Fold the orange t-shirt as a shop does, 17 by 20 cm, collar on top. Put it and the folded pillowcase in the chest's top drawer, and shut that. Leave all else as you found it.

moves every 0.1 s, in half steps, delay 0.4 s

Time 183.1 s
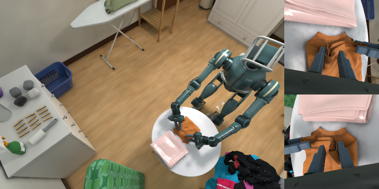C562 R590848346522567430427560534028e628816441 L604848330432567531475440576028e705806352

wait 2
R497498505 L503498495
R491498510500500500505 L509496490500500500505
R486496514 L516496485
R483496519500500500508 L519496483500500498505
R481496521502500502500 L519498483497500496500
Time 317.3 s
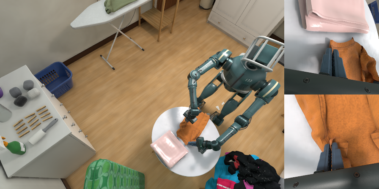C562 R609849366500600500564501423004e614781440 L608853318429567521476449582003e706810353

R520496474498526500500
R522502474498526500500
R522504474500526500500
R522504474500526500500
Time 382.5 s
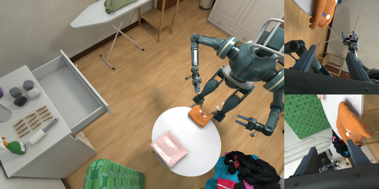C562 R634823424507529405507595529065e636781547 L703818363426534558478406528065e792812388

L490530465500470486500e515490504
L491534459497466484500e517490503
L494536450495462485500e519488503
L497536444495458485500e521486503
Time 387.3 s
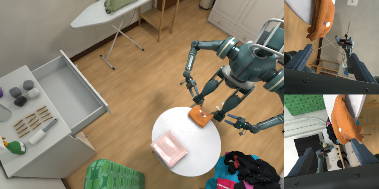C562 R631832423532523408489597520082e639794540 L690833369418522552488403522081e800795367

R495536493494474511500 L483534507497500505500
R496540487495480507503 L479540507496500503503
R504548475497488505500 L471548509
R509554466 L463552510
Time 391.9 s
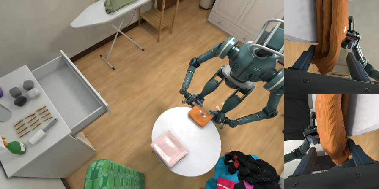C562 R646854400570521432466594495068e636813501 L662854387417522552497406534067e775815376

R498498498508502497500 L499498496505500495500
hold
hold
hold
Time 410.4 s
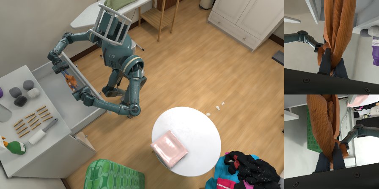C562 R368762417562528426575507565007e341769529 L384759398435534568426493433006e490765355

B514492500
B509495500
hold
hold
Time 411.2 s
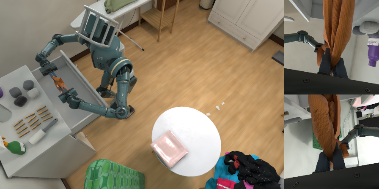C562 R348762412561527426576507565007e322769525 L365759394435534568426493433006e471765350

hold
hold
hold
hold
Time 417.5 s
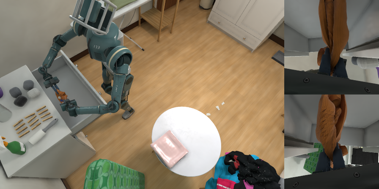C562 R337806408556550434561529574007e331763514 L353803391441551562420471448006e459763363

hold
hold
hold
hold
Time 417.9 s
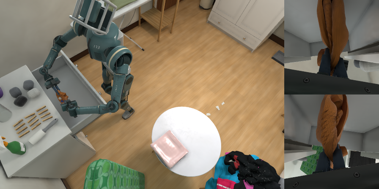C562 R337809408555551434559532574007e332764514 L353806391442553562419468451006e458763363

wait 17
R503500504499496504500 L504502501496504501500
R505502507498492511500 L509502505492506503500
R510504511494488515500 L514504510487510508500
R512504512493486519500 L518506513484514511500
R515506516493484521500 L519506515482514511500
R515506516493482521500 L519506515481514509500
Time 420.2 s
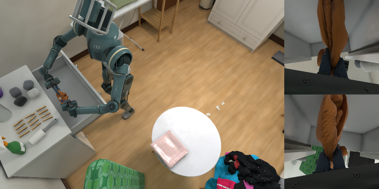C562 R337809409555552435557533575007e332764514 L353806391442554562418467452006e458763363

R517506516493482519500 L519506515481514509500
R514506514491484520500 L518506513482514511500
R514508514491484520500 L518510513482514511500
R515510516491482520500 L517512516481516509500
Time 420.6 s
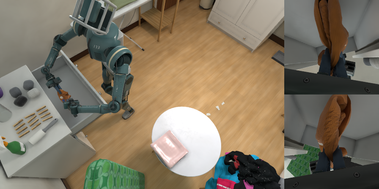C562 R340810411554556438544544578007e331763516 L356807394444556560418456464006e461763363

R517512516491480520500 L517512516481516509500
R514512514491480520500 L517514516482516511500
R514514514493482517500 L519516515482516511500
R516514514493482517500 L518516513481514509500
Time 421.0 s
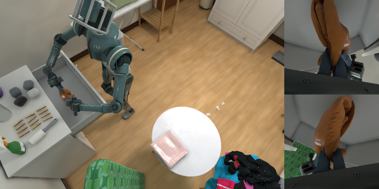C562 R343812414553560441527554579007e331763519 L360809398445560558419446479006e464763362

R517514516491482520500 L517514516483514509500
R515514516491480520500 L517516516483516509500
R514516514491480518500 L519518515484516511500
R516518514491480518500 L519522515484516511500
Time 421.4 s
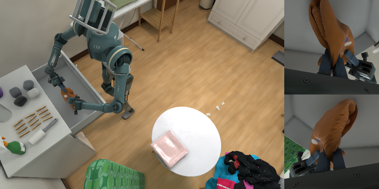C562 R347815417553564444509561578007e332763520 L364812401447564556422438496006e466763362

R519522515491480518500 L519524517483516509500
R517526517490480516500 L519526517483516509500
R517526517490478516500 L519528517483516509500
R517526516491478518500 L519530517484516511500
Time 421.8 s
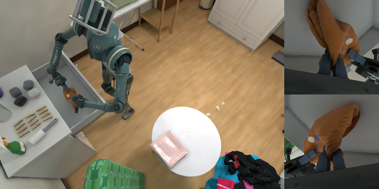C562 R350818420552567447490567574007e332763522 L368816404448567553427433512006e468763362

R517526516491480518500 L519530515484516511500
R517528516490482516500 L519530515485516508500
R515530516492482513500 L517532516485516507500
R514530514494482513500 L517532516487514506500
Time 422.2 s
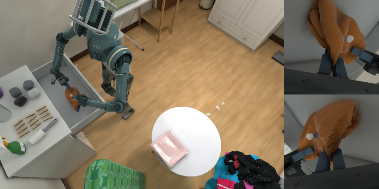C562 R354823424551570450471569566007e333764524 L372822408450570551434431529006e469764363

R512524510494484511500 L514528512489512506500
R509518507495488509500 L509520507491510506500
L505510503
R500504502 L502504502
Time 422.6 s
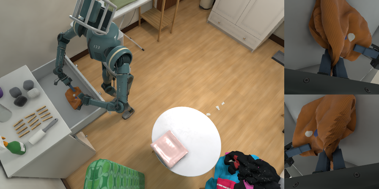C562 R357829427550572452455569557007e335766525 L375828411451572549442431544006e471766364

hold
hold
hold
hold
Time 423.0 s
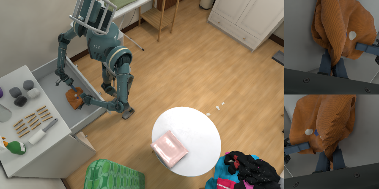C562 R359832428550573454448568551007e336767525 L377832413451573548447432550006e471767365

L500500498
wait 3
R498490498500502500500 L498492498502498500500
R495480497502504498500 L495480495504496497500
R493470493501508494500 L492468491506494497500
R490464491503510491500 L490460491508492497500
R488460490503510491500 L488458490510492496500
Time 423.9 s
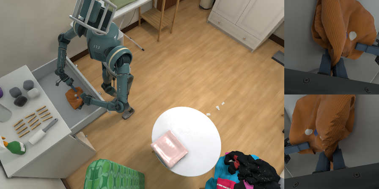C562 R359832428550573454448568552007e336767525 L377832413451573548447432550006e471767365

R486460488503510491500 L488460486510492496500
R484464486503510491500 L483460484510492498500
R481464485503510491500 L481462483510492498500
R479464483503510491500 L481464481510492498500
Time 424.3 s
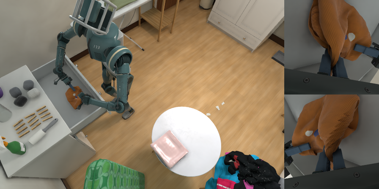C562 R358827427550572452454569555007e334765526 L375826411451572549443431544006e471766363

R479466483503510491500 L480464479508492497500
R479468481503508491500 L481466481508492497500
R479468481503508491500 L477466482508492497500
R476470480501508492500 L476468478508494499500
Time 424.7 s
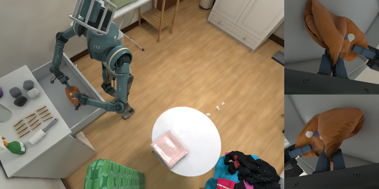C562 R354818424551569449464571561007e333763525 L371817408449569551439429535006e471763362

R474470478501506494500 L476470476506494499500
R474472478501506494500 L476472476506496499500
R474472478499506496500 L476474478506496499500
R479480483499504496500 L478478479
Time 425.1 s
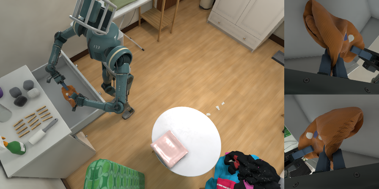C562 R350812420552567448472572564007e331761523 L368810404447567552436428528006e469761360

R484484488 L485484484502498500500
R491492493500502498500 L493490493
hold
hold
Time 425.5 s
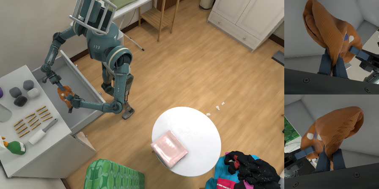C562 R344805415553565445478573565007e330760519 L362803399446565554435427522006e466760360

hold
hold
hold
R498500502
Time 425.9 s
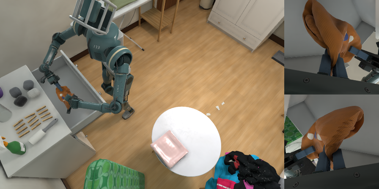C562 R342804414553564445480573565007e329760518 L360802397446564554435427521006e464759359

hold
hold
hold
hold
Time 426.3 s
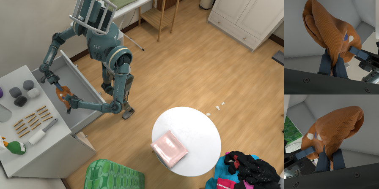C562 R342804414553564445480573565007e329760518 L360802397446564554435427521006e464759359

R495500497502506500500 L495500495500494500500
R491500493502510500500 L490502491500490500500
R486502488502516500500 L488502488502486500500
R481502485502522500500 L483502484502482498500
R481502483502524500500 L481502483500480498500
R481502483502524500500 L481502483500480498500
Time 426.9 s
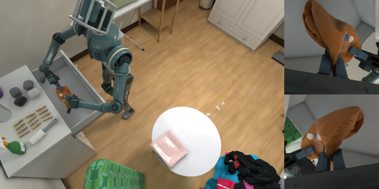C562 R342804414552564444481573566007e329760518 L360802397445564553434427520006e464759359

R479502485502524500500 L481500483500480498500
R479502485502524498500 L481502481500480498500e493492495
R479504483502524500500 L481504481500480498500
R479506481502524500500 L480506479500480498500
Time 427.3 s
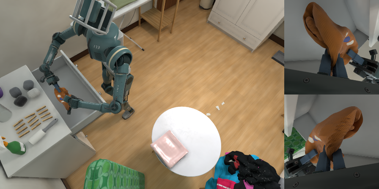C562 R339804411544565438490572569007e329759518 L357802394440565547432428512006e464759360

R477508482502524500500 L480510477500480498500
R477514483502522502500 L482516479499482496500
R484522490501514504500 L490522487498490498500
R494526501499504504500 L499526496494498501500
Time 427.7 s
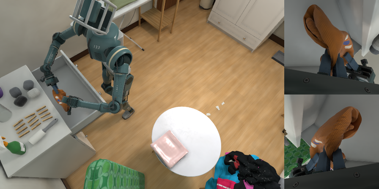C562 R335805407534566433502571571007e329760518 L352803391435565538430429502006e462758359

R506526509499494504500 L511528504494506501500
R513522516499488506500 L518524511496510501500
R519518519499484506500 L525520514496514501500
R522514521499480504500 L525518518494516501500
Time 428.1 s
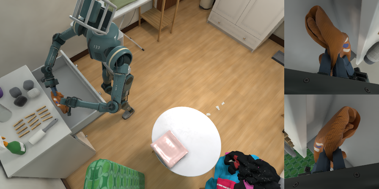C562 R331808403524567429511570570007e329760516 L348806387432566531429429495006e459759360

R522514523501480504500 L526516520494518501500
R522516523501480504500 L526516522496518501500
R524516520499480504500 L526516520496518501500
R522516521499480506500 L526518520494516501500
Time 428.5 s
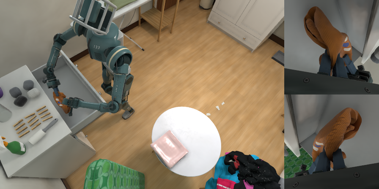C562 R333813406527567430504572570007e331762518 L351811390433566533430428502006e461761361

R519516519499480506500 L524518520494516503500
R521518519499480504500 L524518520494516503500
R521518519499480504500 L523520518494518501500
R521516519497480507500 L523518518494518501500
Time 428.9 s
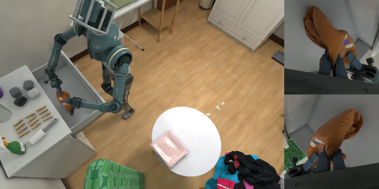C562 R338815410534567434493572569007e331763519 L355814393436567538432428512006e463762361

R522516521497478507500 L521518519496516503500
R522518521499480506500 L521518519494516503500
R519520517499482506500 L519520517494514503500
R519522515497484507500 L519522517494512503500
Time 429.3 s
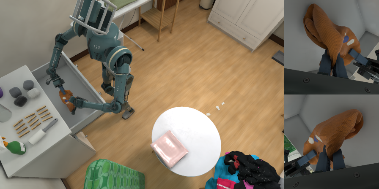C562 R343819414541568439479572566007e332764520 L361818398441568544436428524006e465763362

R517522516497486505500 L519524517494512503500
R517522516497486505500 L517522516494512503500
R517522516497486507500 L517522516494510503500
R517522516497486507500 L517524516492510503500
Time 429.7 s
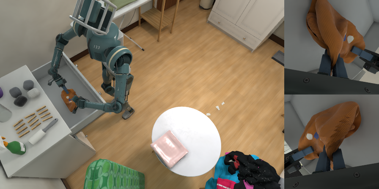C562 R347823418547569444466572560007e333765521 L365822402444568548440427534006e467764362

R517520516497488507500 L519524515492510503500
R519520515497488507500 L519522517494510503500
R519520517497488507500 L519522517494510501500
R517520516497488507500 L517520516494508503500
